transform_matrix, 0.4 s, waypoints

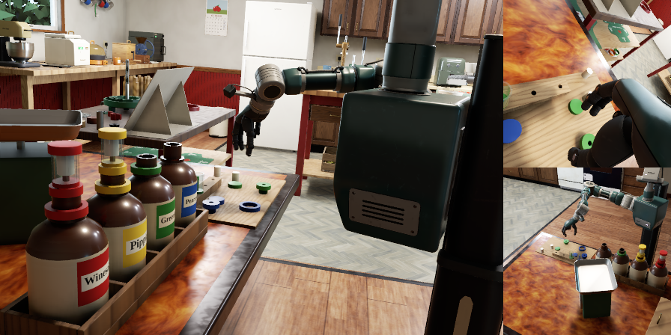R 536 -339 919, -1 0 -100, 81 -59 0, 55, tips 15 12 124, 24 82 125, 6 81 125, -10 40 66, -21 39 60. Base. Camera -111 764 1202, 47 -84 -25, -86 -50 7
matrix: 0.589 0.808 -0.007 0.536 0.808 -0.589 -0.002 -0.339 -0.006 -0.005 -1.000 0.919; gripper: 0.055; thumb: 0.015 0.012 0.124; index: 0.024 0.082 0.125; middle: 0.006 0.081 0.125; ring: -0.010 0.040 0.066; little: -0.021 0.039 0.060
base: 0.000 0.000 0.000

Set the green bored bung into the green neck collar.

matrix: 0.782 0.623 -0.008 0.511 0.623 -0.782 0.001 -0.429 -0.006 -0.005 -1.000 0.843; gripper: 0.054; index: 0.024 0.081 0.125; ring: -0.010 0.040 0.067
